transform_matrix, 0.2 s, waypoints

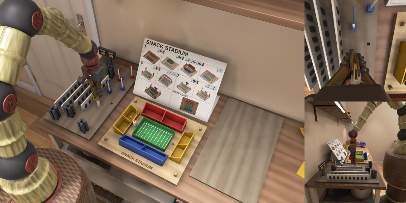R 538 129 88, 0 -1 -100, 6 -100 1, 5. Base. Camera -91 -569 1085, 55 34 -76, 51 -86 -1
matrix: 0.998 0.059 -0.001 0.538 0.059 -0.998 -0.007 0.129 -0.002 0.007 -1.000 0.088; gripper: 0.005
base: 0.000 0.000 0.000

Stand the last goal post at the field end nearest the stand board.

matrix: 0.998 0.060 0.001 0.538 0.060 -0.998 -0.007 0.129 0.000 0.007 -1.000 0.100; gripper: 0.000
